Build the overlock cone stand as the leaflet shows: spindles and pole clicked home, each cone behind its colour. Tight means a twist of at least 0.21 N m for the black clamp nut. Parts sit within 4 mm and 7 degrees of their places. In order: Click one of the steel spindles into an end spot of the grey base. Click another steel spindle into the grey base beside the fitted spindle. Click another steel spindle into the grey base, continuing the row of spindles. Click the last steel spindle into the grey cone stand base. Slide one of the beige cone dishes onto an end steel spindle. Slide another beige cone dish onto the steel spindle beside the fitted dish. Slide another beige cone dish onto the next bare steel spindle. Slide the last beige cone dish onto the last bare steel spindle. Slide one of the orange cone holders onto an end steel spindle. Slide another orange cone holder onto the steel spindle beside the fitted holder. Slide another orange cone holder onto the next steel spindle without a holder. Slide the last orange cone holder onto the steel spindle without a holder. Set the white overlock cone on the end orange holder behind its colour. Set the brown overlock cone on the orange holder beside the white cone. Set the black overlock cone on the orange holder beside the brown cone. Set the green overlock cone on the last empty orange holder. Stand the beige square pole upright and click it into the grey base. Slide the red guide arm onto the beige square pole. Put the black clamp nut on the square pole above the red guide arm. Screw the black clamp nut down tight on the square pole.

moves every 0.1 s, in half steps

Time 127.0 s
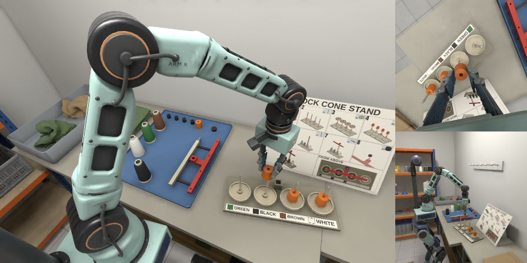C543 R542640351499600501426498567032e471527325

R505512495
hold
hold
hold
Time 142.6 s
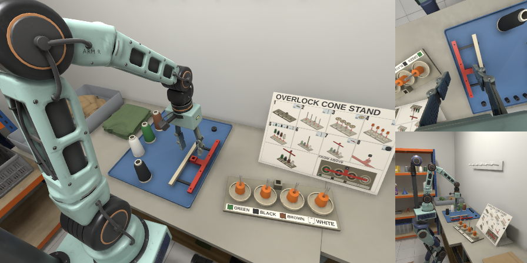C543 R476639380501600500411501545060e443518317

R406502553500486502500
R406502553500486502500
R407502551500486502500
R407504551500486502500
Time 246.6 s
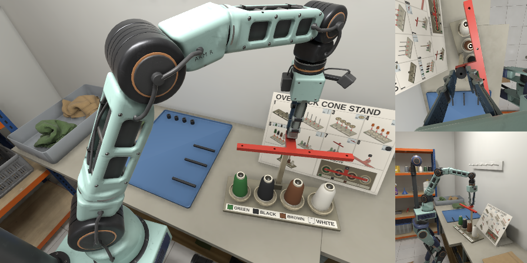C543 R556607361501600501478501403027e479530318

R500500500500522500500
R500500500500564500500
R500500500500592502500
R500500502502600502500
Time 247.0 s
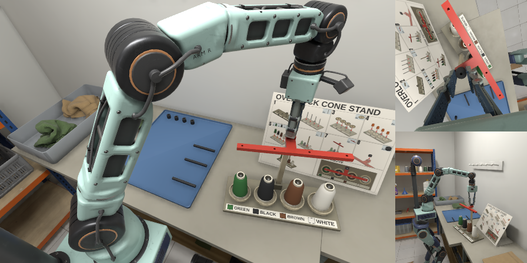C543 R556607361501600501441501419027e478530320

R500500502502600500500
R500500502500598500500
R500500500500600500500
R500500500500602500500
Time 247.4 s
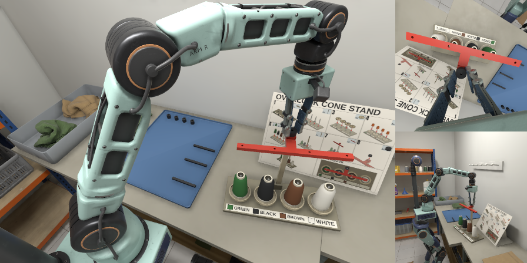C543 R556607361501600501402501482027e477530323

R500500500502600500500
R500500500502600500500
R500500500500600500500
R500500502500602500500
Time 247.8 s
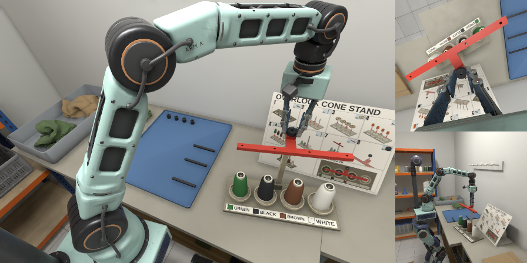C543 R556607362501600501416500555027e475530326

R500500500500600502500
R500500500502600502500
R500500500502600500500
R500500500502600500500
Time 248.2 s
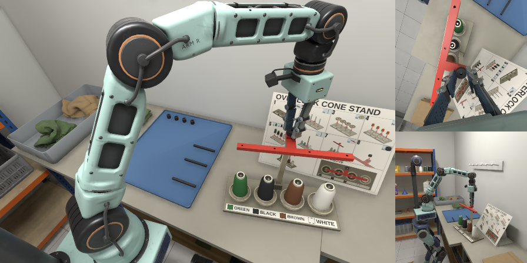C543 R556607362501600501477500597027e474530329

R500500500502600502500
R500498502502600502500
R500498500502586500500
R500498500502560500500
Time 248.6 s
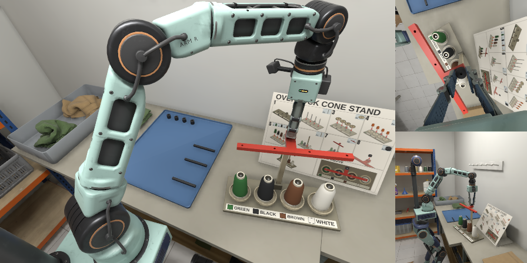C543 R556607362500600500546499589027e473531332

R500498500502540500500
R500498500502534500500
R500498500502534500500
R500498500502534500500
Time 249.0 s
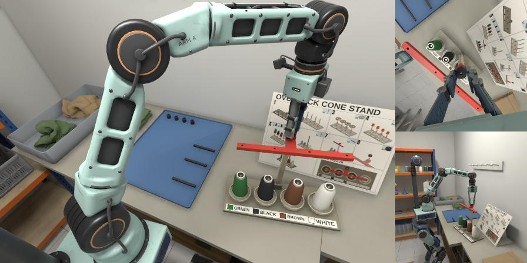C543 R556607362500600501569499572027e473531333

R500498500502534500500
R500498500502534498500
R500498500500534498500
R500498500500534500500
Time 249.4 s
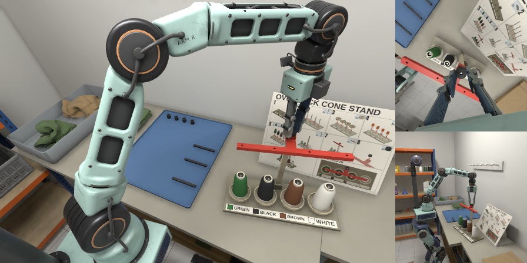C543 R556607362500600501586499552027e472532335

R500498500502534500500
R500498500502534500500
R500498500500534500500
R500498500500534498500
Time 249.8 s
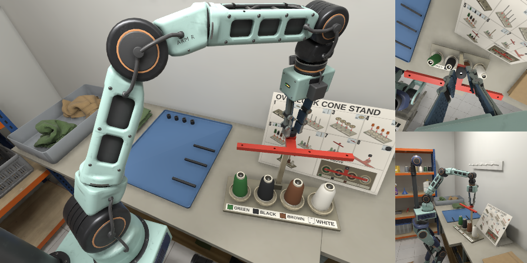C543 R556607362500600501596500528027e472532336

R500498500500536498500
R500498500500536500500
R500498500500530500500
R500498500500522500500
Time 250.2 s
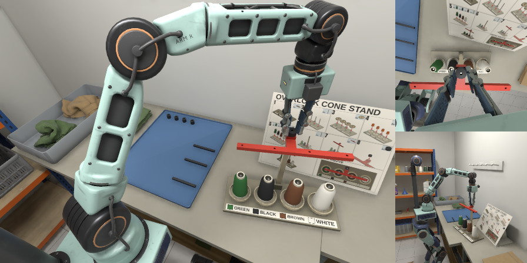C543 R556607362500600501600499504026e472532337

R500498500500514500500
R500498500500512500500
R500498500500512500500
R500498500500512500500
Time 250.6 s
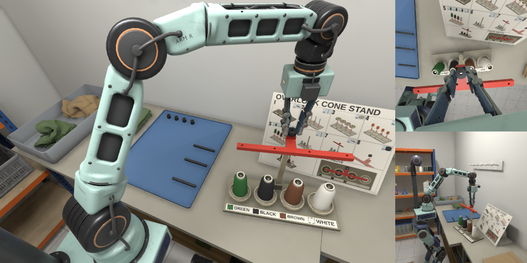C543 R556607362500600501600500493025e472533338

R500498500500516500500
R500498500502526500500
R500498500502528500500
R500500500500494500500
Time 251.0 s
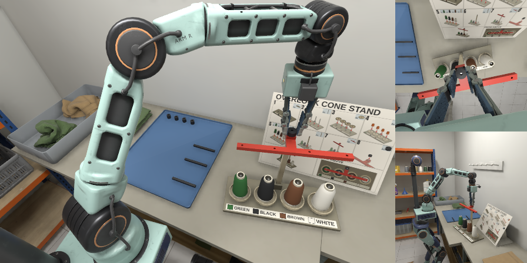C543 R556607362500600502598500479025e471533338

hold
hold
hold
hold
R500500500498498500520
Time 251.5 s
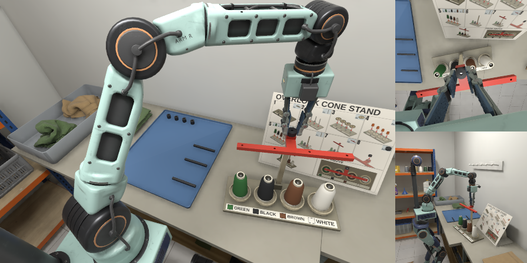C543 R556607362500600501599500485025e471533338

hold
R500500500500498500500
hold
hold
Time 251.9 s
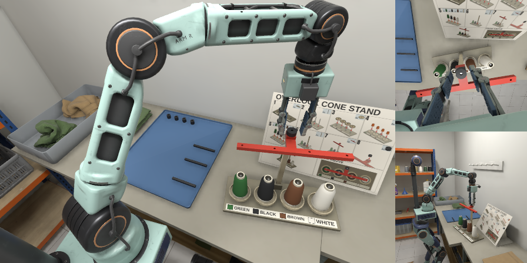C543 R556607362500600501599500486045e471533338

hold
R500498500
R500488500
R498476498
R493456493
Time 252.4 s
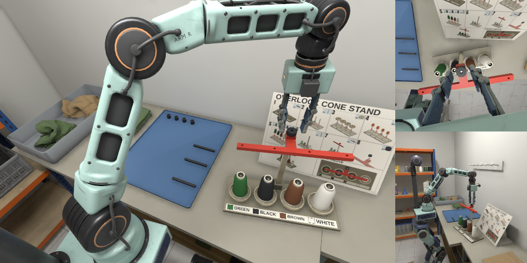C543 R556603361500600501599500486045e471532338

R485442486
R470444467
R453456449
R440472437
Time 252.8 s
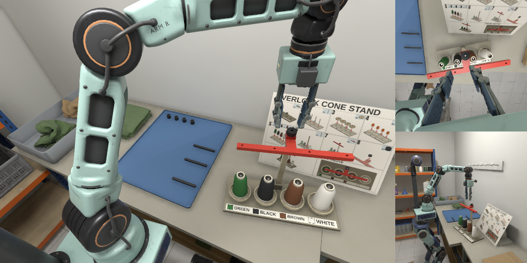C543 R548592353501600501599499486045e465527331

R438488434
R443498439
R448502446
R463502460
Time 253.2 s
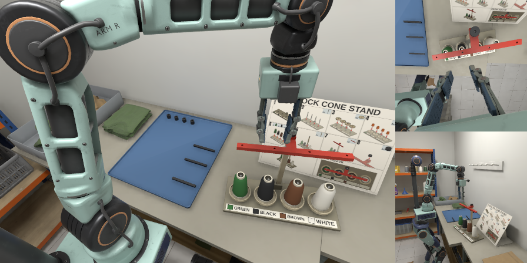C543 R536592340501600502599499486045e452519318

R477500476
R490500492
hold
hold
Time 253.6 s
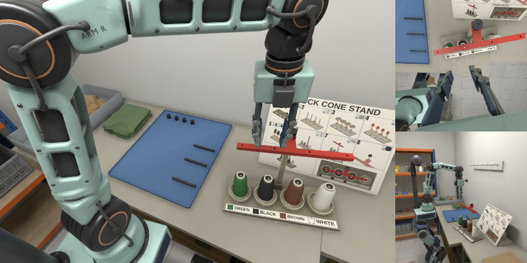C543 R534592338501600501599500486045e449518314

hold
hold
hold
hold
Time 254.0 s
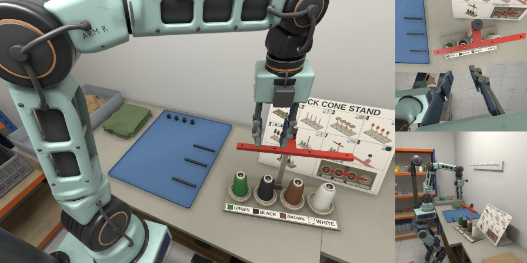C543 R534592338500600501599500486045e449518314

hold
hold
hold
hold
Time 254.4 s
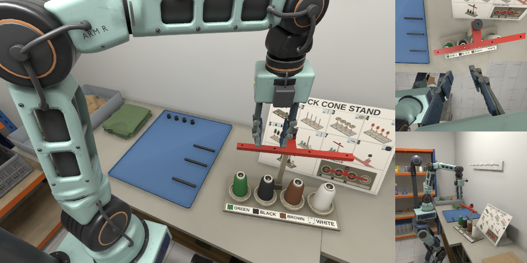C543 R534592338500600501599500486045e449518314

done
